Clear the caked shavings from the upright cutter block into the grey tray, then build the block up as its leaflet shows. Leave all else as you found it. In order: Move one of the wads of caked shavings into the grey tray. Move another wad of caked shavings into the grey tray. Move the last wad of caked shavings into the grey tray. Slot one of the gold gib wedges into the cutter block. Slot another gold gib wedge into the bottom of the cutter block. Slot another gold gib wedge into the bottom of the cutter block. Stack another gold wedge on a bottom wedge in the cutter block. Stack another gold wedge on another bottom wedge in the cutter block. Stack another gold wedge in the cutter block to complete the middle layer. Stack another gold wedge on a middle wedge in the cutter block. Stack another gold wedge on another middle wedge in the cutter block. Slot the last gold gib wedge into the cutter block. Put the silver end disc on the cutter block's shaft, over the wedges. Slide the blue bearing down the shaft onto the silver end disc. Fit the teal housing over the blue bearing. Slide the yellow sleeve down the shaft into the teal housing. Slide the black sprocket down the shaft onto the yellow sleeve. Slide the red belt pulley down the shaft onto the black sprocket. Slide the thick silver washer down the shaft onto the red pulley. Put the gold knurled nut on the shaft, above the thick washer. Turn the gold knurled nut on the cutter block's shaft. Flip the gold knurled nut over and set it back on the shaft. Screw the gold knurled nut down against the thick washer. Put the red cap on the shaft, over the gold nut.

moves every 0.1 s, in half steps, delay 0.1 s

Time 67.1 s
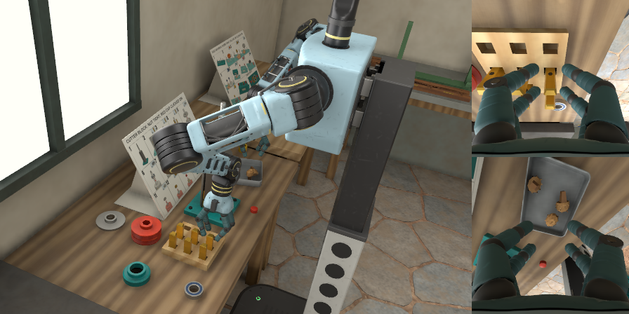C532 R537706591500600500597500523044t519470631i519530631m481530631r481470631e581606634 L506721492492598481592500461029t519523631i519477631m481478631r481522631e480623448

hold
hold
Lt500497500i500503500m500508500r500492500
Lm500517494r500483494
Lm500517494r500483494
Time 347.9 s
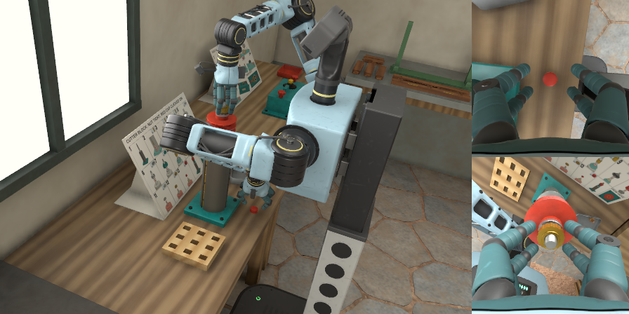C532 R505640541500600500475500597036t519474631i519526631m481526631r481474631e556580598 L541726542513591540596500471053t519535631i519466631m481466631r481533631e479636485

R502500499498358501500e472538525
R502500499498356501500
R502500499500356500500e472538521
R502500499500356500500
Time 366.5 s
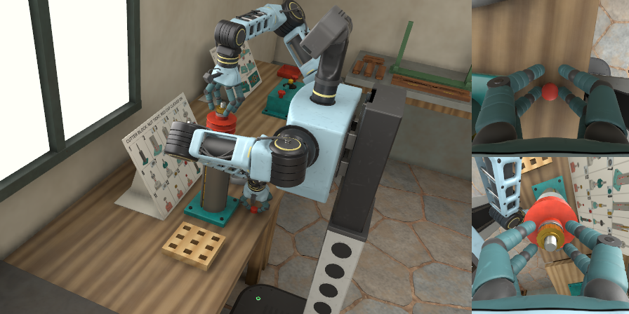C532 R505641542500600499423501563038t519473631i519527631m481527631r481473631e552586602 L542733546512591540596500471013t518516629i519487628m481481631r481518631e482643489

Lt500491496i500514492
Lt500498500i500504499m500524489r500476489
Lt500504502i500495502m500515494r500485494
Lt500510504i500486505m500505498r500495498
Lt500511504i500485505m500503499r500497499
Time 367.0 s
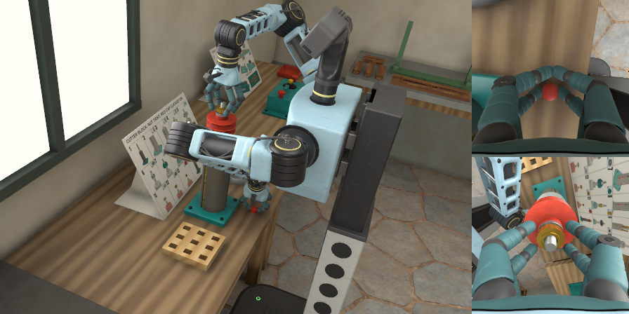C532 R505641542500600499423501563038t519473631i519527631m481527631r481473631e552586602 L542733546512591540596500471000t518509627i519496624m481482630r481518631e482643489

Lt501505502i500493503m500509498r500492497
Lt501491496i500512495m500522491r500478491
R502494499 Lt500481491i500526486m500533483r500467482
R504474498 Lt500483492
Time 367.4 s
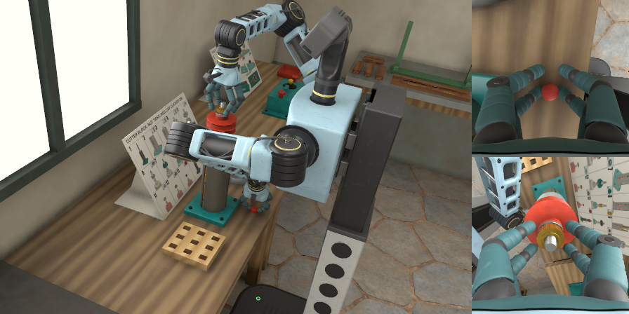C532 R505641542500600499423501563038t519473631i519527631m481527631r481473631e552586602 L542733546512591540596500471013t519516629i519487628m481481630r481518630e482643489

R505454502 Lt500491496i500514492
R514442513498506501500 Lt500498499i500504498m500525488r500476488
R523444529498514501500 L502496499t500504502i500496502m500515494r500485494
R534464551498522501500e550494535 L500478500t500510504i500486505m500505498r500495498
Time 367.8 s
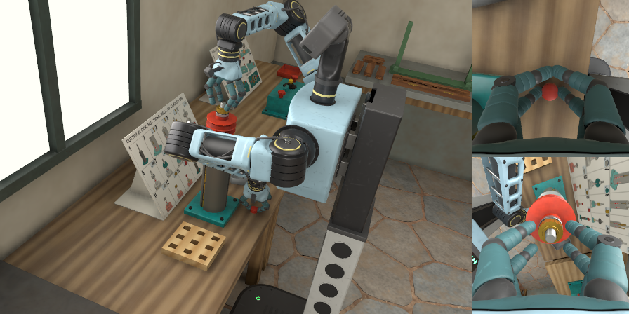C532 R505636542500600499423501564038t519473631i519527631m481527631r481473631e553585602 L542733546512591540596500471000t519508626i519497624m481482630r481517630e482643489

R540490570500528500500e560504549 L499456503499498498500t500511504i500485506m500503499r500498499
R542522589500532500500e566520563 L492426506497494497500t500505502i500493503m500509497r500492497
R538548601502536499500e567534571 L487404510496488495500t500491496i500512495m500522491r500478491
R531568609501538497500e565546570 L483384511495482493500t500481491i500526486m500533483r500467483
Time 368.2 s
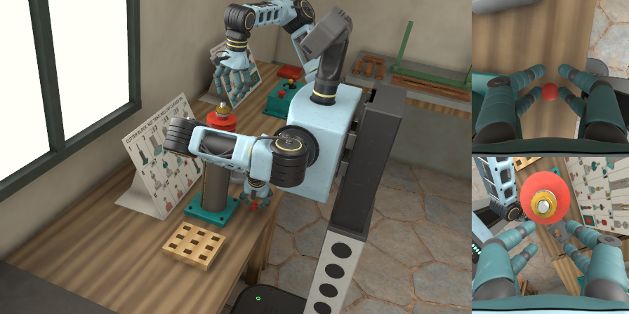C532 R511633552499600498432501574038t519473631i519527631m481527631r481473631e562586610 L542728546512591540596499472017t519518630i519485629m481481631r481519630e481638488

R524580609501538497500 L484372513493480494500
R519586607502538499500 L484364513493478494500t500491496i500514492m500532483r500468483
R518590605504538498500 L488360512493476494500t500498500i500504498m500524489r500476489
R516592604504538498500 L491358510493474494500t500504502i500496502m500515494r500485494e506412467
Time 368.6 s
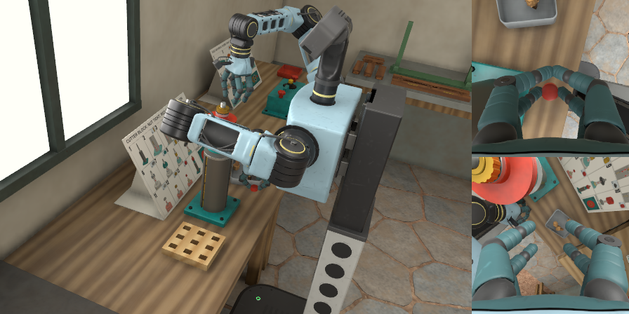C532 R515644570499600498449502586038t519473631i519527631m481527631r481473631e572594621 L539709548511592538598496482000t519508625i519497624m481482630r481517630e479624485

R516592604504536498500 L494356507496472495500t500510504i500486506m500505499r500495499e510418467
R517590601502536499500 L496356506496472495500t500511504i500485506m500503500r500498500e513424469
R516584595502534499500 L497358503496470495500t500505502i500493503m500509498r500492498
R514570579504528500500 L494358502497470497500t500491496i500512494m500522490r500478490
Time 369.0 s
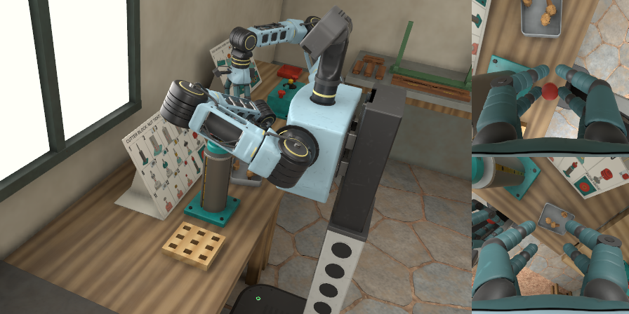C532 R517659586500600498467501594038t519473631i519527631m481527631r481473631e581604629 L537686550508592537600493497012t519516629i519488628m481480631r481519631e481611480

R512552558504520500500 L491358499497470497500t500481491i500526485m500533482r500467482
R506532534504512500500 L483358496497470499500i500524486
L475360493498470501500t500491496i500514492
L463364490500470504500t500498499i500504498m500524488r500475488
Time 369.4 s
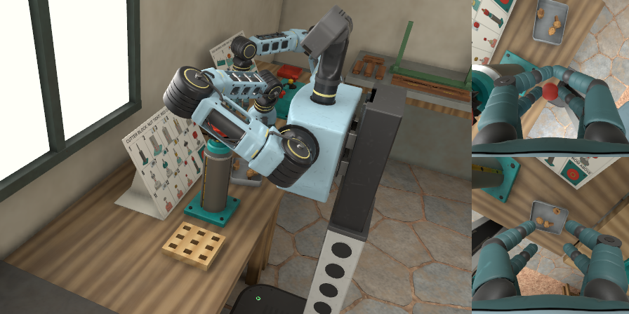C532 R519668597500600499480501598038t519473631i519527631m481527631r481473631e587612632 L536664551503593537599491513000t519508626i519497623m481482630r481518630e483601474

L451368486500470506500t500504502i500495502m500515494r500485494
L434376482503470507500t500510504i500486505m500505498r500495498
L421386481504472509500t500511504i500484506m500502499r500497499e513468444
L406400479503472512500t500505501i500493503m500508497r500491497
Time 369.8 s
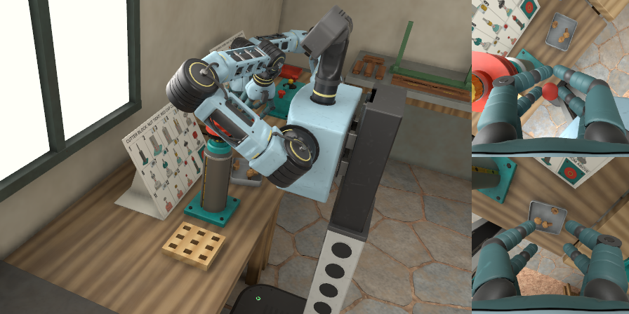C532 R519669598500600500481500598038t519473631i519527631m481527631r481473631e587612632 L528643549495593537596494529002t519512627i519494625m481482630r481518631e485594467

R501498497 L396416479503474512500t500491496i500512495m500522491r500478491
L398438480502478510500t500481491i500527485m500533482r500467482
L408462482503482507500t500483493i500524487m500532483
L432488488502486506500t500491496i500514492m500532483
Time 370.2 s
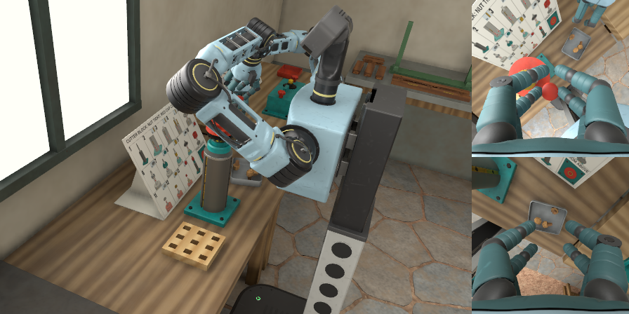C532 R519669598500600500481500598038t519473631i519527631m481527631r481473631e587612632 L513629546485592537591498541000t519509626i519495624m481482630r481518630e486592459

L455510491t500498499i500504498m500524489r500476488
L478514494t500504502i500495502m500515494r500485494
L490510496t500510504i500486505m500505498r500495498
Lt500511505i500485506m500503500r500497500
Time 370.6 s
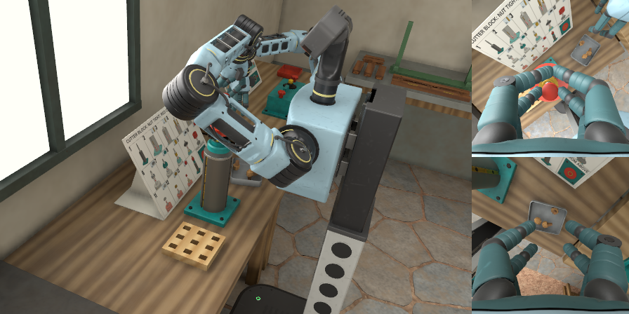C532 R519669598500600500481500598038t519473631i519527631m481527631r481473631e587612632 L504629545481591537588499547000t519509626i519496624m481482630r481518630e485593455

Lt500505502i500493503m500508498r500491497
Lt500491496i500512495m500522491r500478491
Lt500481490i500526485m500533482r500467482
Lt500483492i500524487
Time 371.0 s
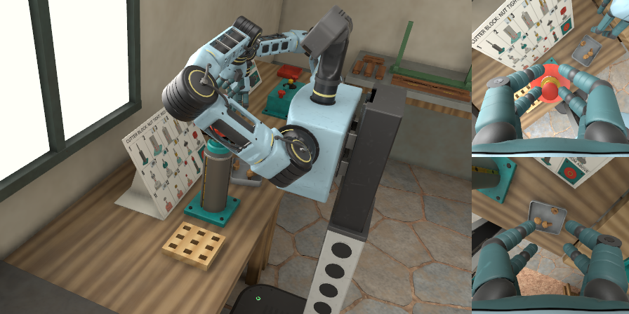C532 R519669598500600500481500598038t519473631i519527631m481527631r481473631e587612632 L503629545481591537588500547013t519516629i519487628m481481631r481518631e485594455

Lt500491496i500514492
Lt500498500i500504499m500524489r500476489
Lt500504502i500495502m500515494r500485494
Lt500510504i500486505m500505498r500495498
Lt500511504i500485505m500503499r500497499
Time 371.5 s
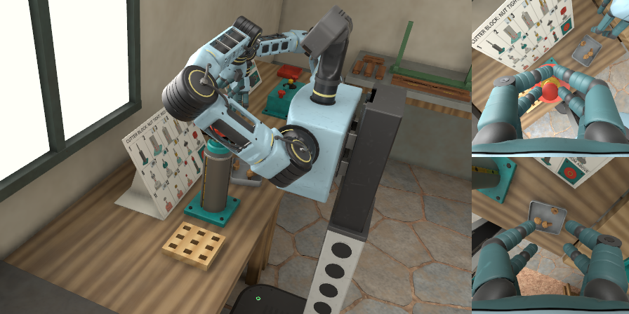C532 R519669598500600500481500598038t519473631i519527631m481527631r481473631e587612632 L503629545481591537588500547000t519510627i519495625m481482630r481518630e485594455

Lt500505502i500493503m500508498r500491497
Lt500491496i500512495m500522491r500478491
Lt500481491i500526486m500533483r500467482
hold
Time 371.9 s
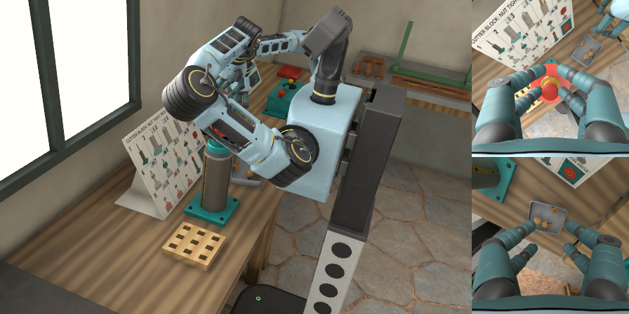C532 R519669598500600500481500598038t519473631i519527631m481527631r481473631e587612632 L503629545481591537588500547006t519513628i519491627m481482630r481518630e485594455

Lt500491496i500514492
Lt500498500i500504499m500523489r500477489
Lt500505503i500495503m500514495r500486495
Lt500511504i500485506m500504499r500496499
Lt500511503i500485505m500503499r500497499
Lt500501500i500498500m500514495r500486495
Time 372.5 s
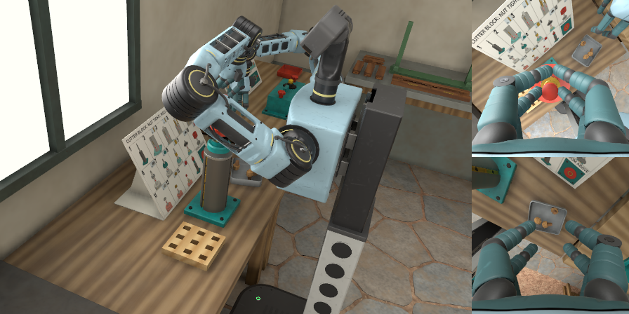C532 R519669598500600500481500598038t519473631i519527631m481527631r481473631e587612632 L503629545481591537588500547003t519512628i519493626m481481631r481518631e485594455

Lt500487495i500517492m500527488r500473488
Lt500481491i500526485m500533482r500467482
L503506497t500486493i500521488
L503514497t500492496i500512493
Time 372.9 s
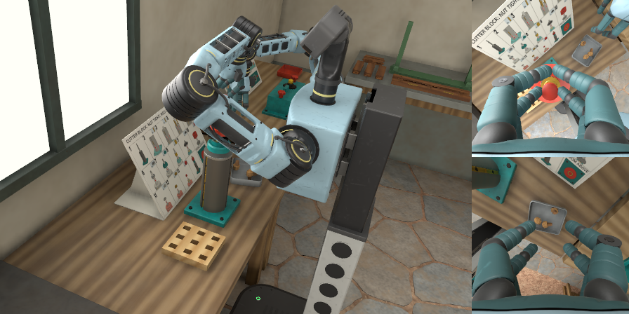C532 R519669598500600500481500598038t519473631i519527631m481527631r481473631e587612632 L503629545481591537588500547000t519508626i519497624m481482630r481517630e485594455

L501520497t500499500i500503499m500523489r500477489
L501522497t500505503i500494503m500514495r500486495
L501520497t500511505i500485506m500504499r500496499
L501518497t500511503i500484505m500503499r500497499
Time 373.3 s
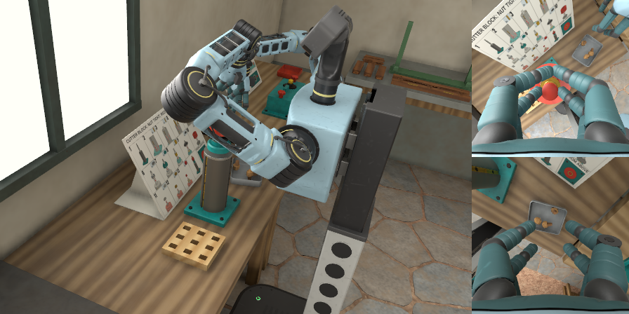C532 R519669598500600500481500598038t519473631i519527631m481527631r481473631e587612632 L503632545480591537588500547000t519510627i519496624m481482630r481518630e484595455

L501518497t500503501i500495502m500510497r500490497
L501514497501500502500t500490495i500514494m500523490r500477490
L501512497t500481491i500527485m500533482r500467482
Li500523487m500532483
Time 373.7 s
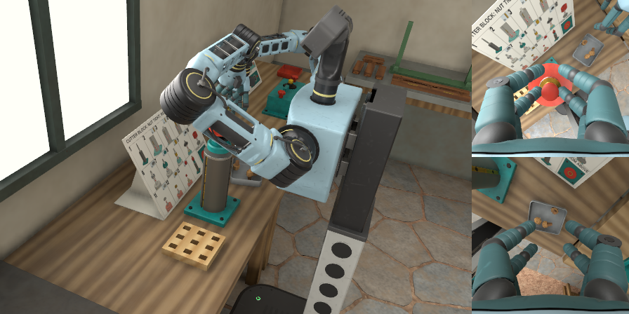C532 R519669598500600500481500598038t519473631i519527631m481527631r481473631e587612632 L503635545480591537588500547012t519515629i519487628m481482630r481518630e484595455

Lt500491496i500513492
Lt500498500i500503499m500523490r500477490
Lt500505503i500494503m500514495r500486495
Lt500511504i500485506m500504499r500496499
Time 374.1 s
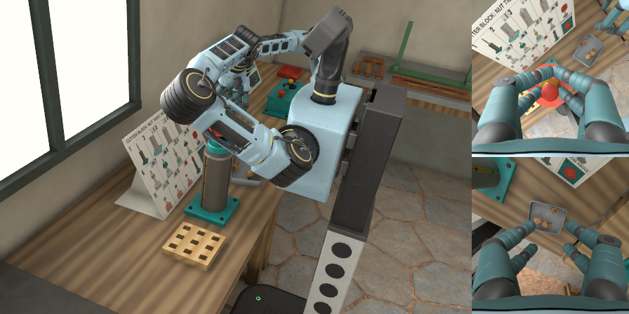C532 R519669598500600500481500598038t519473631i519527631m481527631r481473631e587612632 L503635545480591537588500547000t519508626i519497623m481482630r481517630e484595455

Lt500511504i500484506m500502500r500497500
Lt500502501i500496502m500511497r500489497
Lt500489495i500515493m500524490r500476489
L501498497t500481491i500527485m500532483r500467482
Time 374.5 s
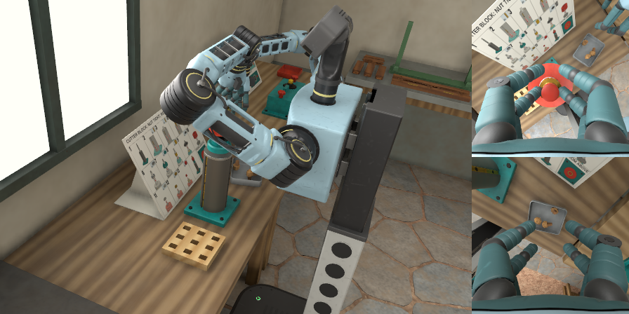C532 R519669598500600500481500598038t519473631i519527631m481527631r481473631e587612632 L503635545480591537588500547017t519518630i519485629m481481630r481519631e484596455

L501492497i500523487
L501490497t500492496i500513492
L501490497t500498500i500503499m500523490r500476490
Lt500505503i500494503m500514495r500485495
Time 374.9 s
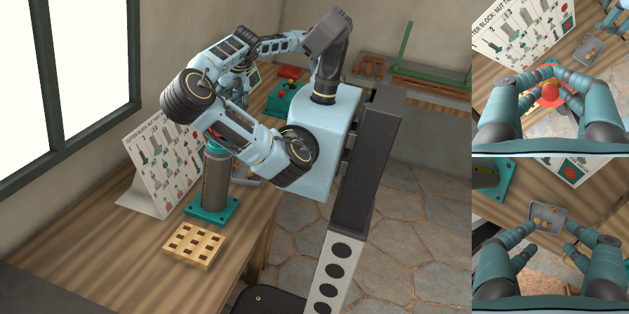C532 R519669598500600500481500598038t519473631i519527631m481527631r481473631e587612632 L503635545480591537588500547000t519508625i519498623m481483630r481518630e484596455

Lt500511504i500485506m500504499r500495499
Lt500511504i500484505m500502499r500497499
Lt500503501i500495502m500509497r500489496
Lt500490496i500514493m500523490r500476489
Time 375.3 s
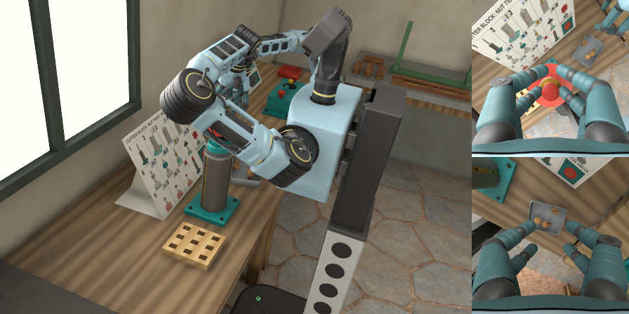C532 R519669598500600500481500598038t519473631i519527631m481527631r481473631e587612632 L503635545480591537588500547014t519517629i519487628m481481631r481519631e484595455

Lt500480491i500527485m500533482r500466481
Lt500484492i500523487r500467482
Lt500491496i500513493
Lt500497499i500504498m500524488r500474487
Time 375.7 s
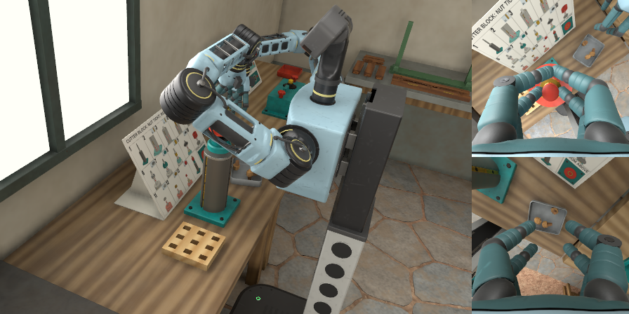C532 R519669598500600500481500598038t519473631i519527631m481527631r481473631e587612632 L503635545480591537588500547000t519508626i519497623m481483630r481518631e484595455

Lt500504502i500496503m500515494r500483494
Lt500510504i500487506m500506498r500493498
Lt500511504i500484506m500502499r500497499
Lt500506502i500491503m500506498r500492497
Lt500492497i500510495m500520492r500479491
Lt500482491i500525486m500532483r500468482
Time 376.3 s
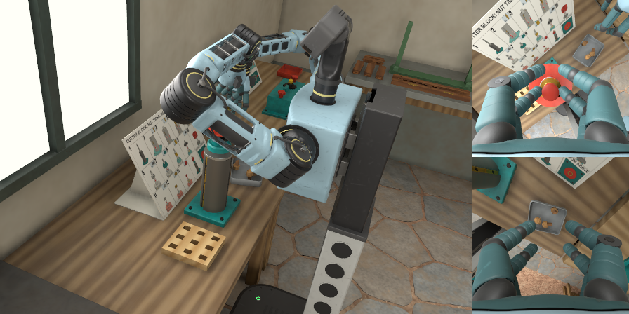C532 R519669598500600500481500598038t519473631i519527631m481527631r481473631e587612632 L503634545480591537588500547018t519518630i519485629m481481631r481519631e484595455

Lt500482492i500525486m500532482r500467482
Lt500490495i500515491
Lt500497499i500505498m500525488r500474488
Lt500503502i500496503m500515494r500483494
Lt500510504i500487506m500506498r500493498
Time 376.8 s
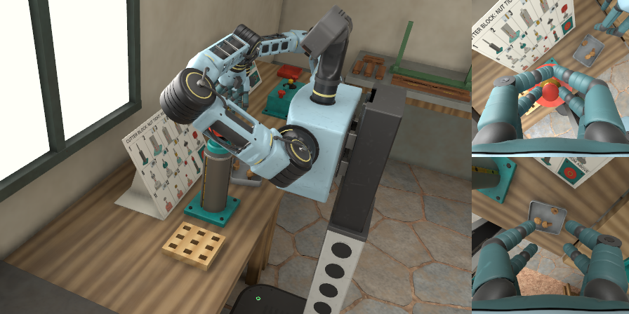C532 R519669598500600500481500598038t519473631i519527631m481527631r481473631e587612632 L503634545480591537588500547000t519509626i519497624m481483630r481518631e484595455

Lt500511504i500484506m500502499r500497499
Lt500506502i500491503m500506498r500492497
Lt500492497i500510495m500520492r500479491
Lt500482492i500526486m500532484r500468483
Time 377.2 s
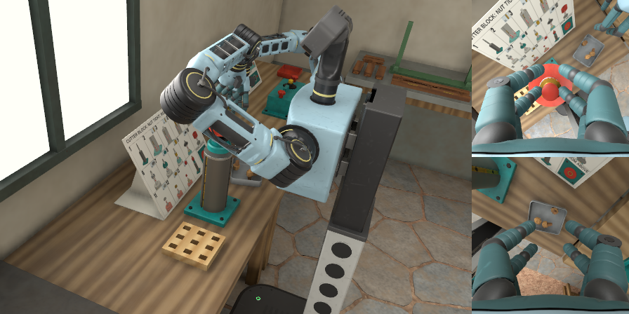C532 R519669598500600500481500598038t519473631i519527631m481527631r481473631e587612632 L503634545480591537588500547017t519518630i519485629m481481631r481519631e484595455

Lt500483492i500525486m500532483r500467482
Lt500490495i500515491
Lt500496498i500507497m500526487r500473486
Lt500502501i500498501m500517492r500481492
Lt500504502i500495502m500515494r500484494
Lt500510503i500488504m500506497r500493497
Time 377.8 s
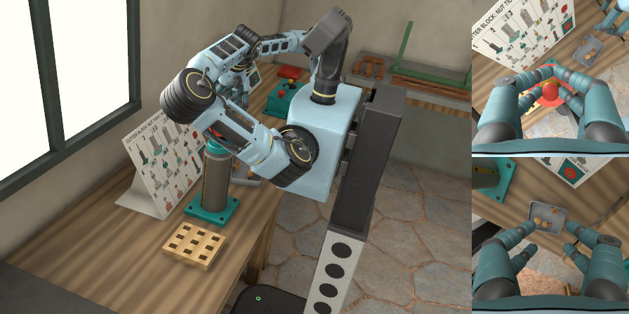C532 R519669598500600500481500598038t519473631i519527631m481527631r481473631e587612632 L503634545480591537588500547000t519510627i519496624m481482631r481518631e484595455

Lt500516504i500479506m500496500r500504500
Lt500516503i500478505m500491500r500509500
Li500484504m500491501r500509501
hold
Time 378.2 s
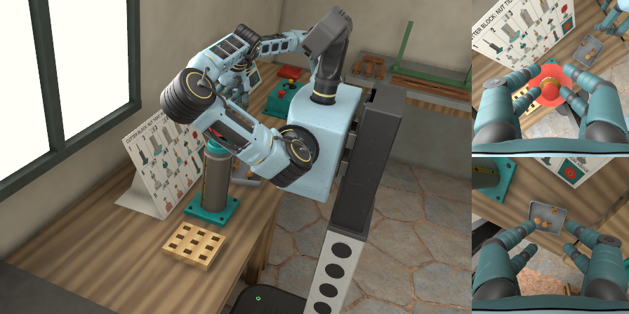C532 R519669598500600500481500598038t519473631i519527631m481527631r481473631e587612632 L503634545480591537588500547032t519525631i519477630m481477631r481523631e484595455

Lt500501500m500497500r500503500
Li500499500
L501490497
L500470496t500499500i500501500
L499454487497500499500
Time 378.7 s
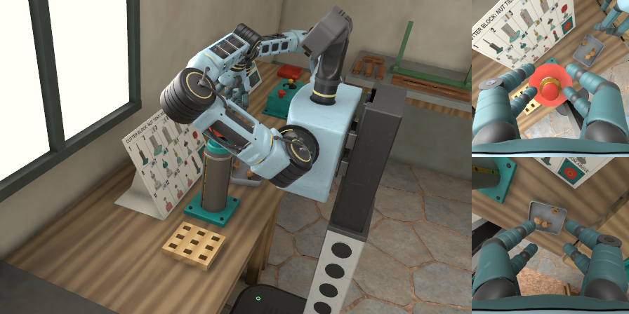C532 R519669598500600500481500598038t519473631i519527631m481527631r481473631e587612632 L503634545480591537588500547040t519528631i519472631m481473631r481527631e484595455

L493454473493500494500e509488485
L482470451487500490500
L465494428482500488500
L449518411477500486500
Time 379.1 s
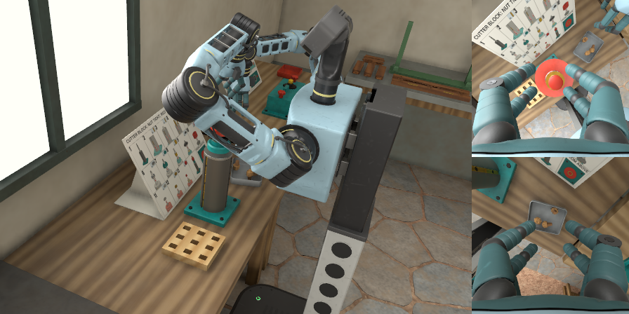C532 R519669598500600500481500598038t519473631i519527631m481527631r481473631e587612632 L501627541483593533588500547038t519527631i519473631m481473631r481527631e485594453

L437542403472500486500
L431558399470500485500
L431570399468500485500
L432574401468500485500e493548442
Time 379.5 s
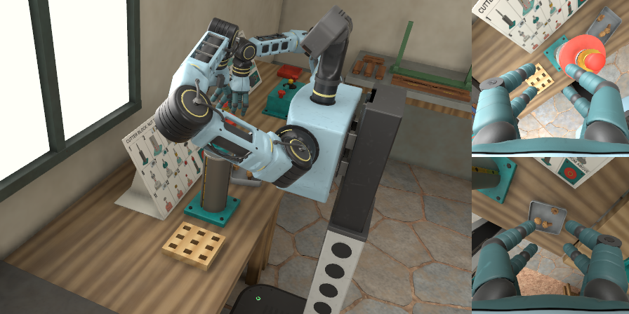C532 R519669598500600500481500598038t519473631i519527631m481527631r481473631e588612632 L492634526490597520588499547038t519527631i519473631m481473631r481527631e483600444

L436574405470500486500e497546447
L443568416473500488500e500538454
L455554430478500490500
L468538450484500494500
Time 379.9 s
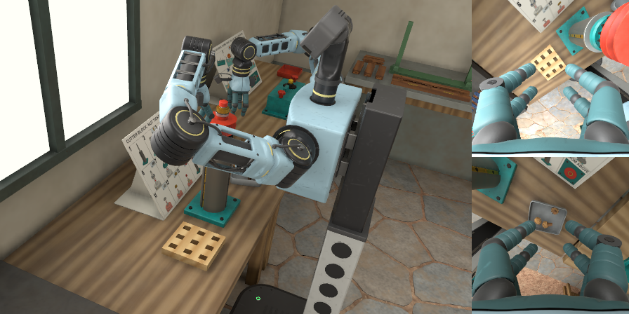C532 R519669598500600500481500598038t519473631i519527631m481527631r481473631e588612632 L482645511498600506588499547038t519527631i519473631m481473631r481527631e482607435

L484522472
hold
hold
L501500497
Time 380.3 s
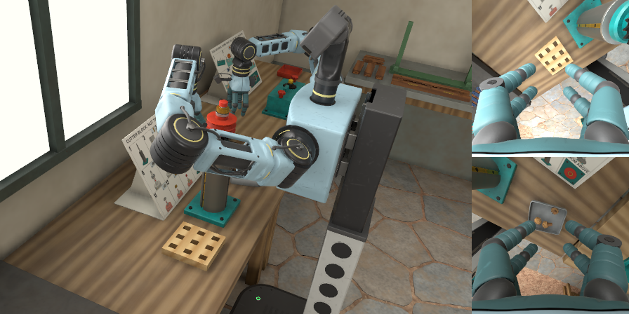C532 R519669598500600500481500598038t519473631i519527631m481527631r481473631e588612632 L479649507500600500588499547038t519527631i519473631m481473631r481527631e482610432

hold
hold
hold
hold
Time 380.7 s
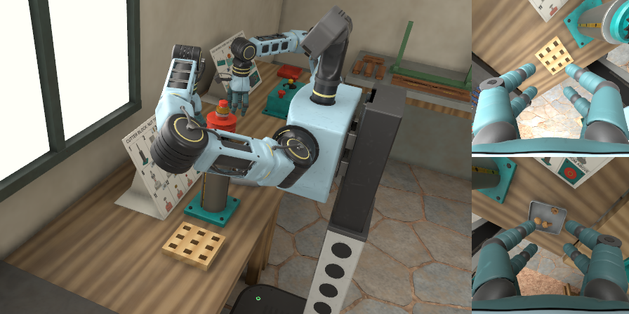C532 R519669598500600500481500598038t519473631i519527631m481527631r481473631e587612632 L479649506500600500588500547038t519527631i519473631m481473631r481527631e482610432

hold
hold
hold
hold
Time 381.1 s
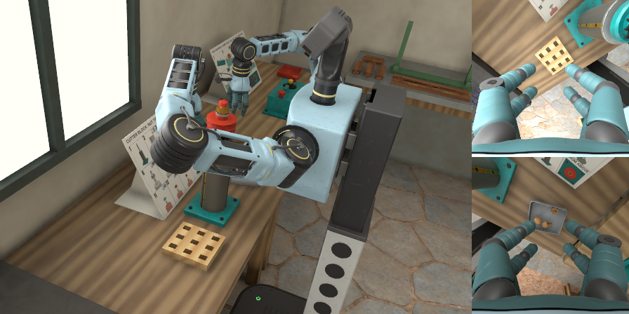C532 R519669598500600500481500598038t519473631i519527631m481527631r481473631e587612632 L479649506500600500588500547038t519527631i519473631m481473631r481527631e482610432

done
